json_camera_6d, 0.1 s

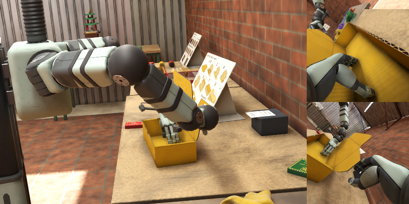R 166 81 1206, 16 64 75, 11 -77 63, 26, tips 13 20 104, 18 58 105, 4 59 105, -11 59 102. L 57 150 1509, 11 97 22, -25 -19 95, 81, tips 13 12 102, 18 -89 104, 3 -89 105, -10 -90 102. Base. Camera 537, -7 -97 -25
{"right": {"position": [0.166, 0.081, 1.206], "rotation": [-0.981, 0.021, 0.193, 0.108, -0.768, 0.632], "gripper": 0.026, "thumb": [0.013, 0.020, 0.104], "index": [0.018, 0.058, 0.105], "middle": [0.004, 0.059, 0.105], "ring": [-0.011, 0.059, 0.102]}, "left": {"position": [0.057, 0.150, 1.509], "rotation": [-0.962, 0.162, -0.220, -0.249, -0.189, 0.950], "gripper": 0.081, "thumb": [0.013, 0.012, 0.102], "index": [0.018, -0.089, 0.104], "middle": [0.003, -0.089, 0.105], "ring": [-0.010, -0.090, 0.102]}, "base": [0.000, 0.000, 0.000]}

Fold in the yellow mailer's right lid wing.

{"right": {"position": [0.143, 0.090, 1.212], "rotation": [-0.983, 0.029, 0.182, 0.092, -0.779, 0.620], "gripper": 0.026, "thumb": [0.012, 0.020, 0.104], "index": [0.018, 0.058, 0.105], "middle": [0.004, 0.058, 0.105], "ring": [-0.011, 0.059, 0.102]}, "left": {"position": [0.055, 0.166, 1.516], "rotation": [-0.962, 0.148, -0.229, -0.255, -0.187, 0.949], "gripper": 0.073, "thumb": [0.013, 0.006, 0.103], "index": [0.018, -0.089, 0.104], "middle": [0.002, -0.086, 0.107], "ring": [-0.010, -0.090, 0.102]}, "base": [0.000, 0.000, 0.000]}
